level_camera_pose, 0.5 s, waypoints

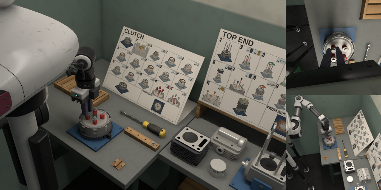R -163 735 880, -1 100 0, 44 0 90, 16. Base. Camera 1643, 4 59 80, 100 -6 0
R459684470499600500544500590016 B500500500

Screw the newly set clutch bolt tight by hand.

R459684470499600500562500579000
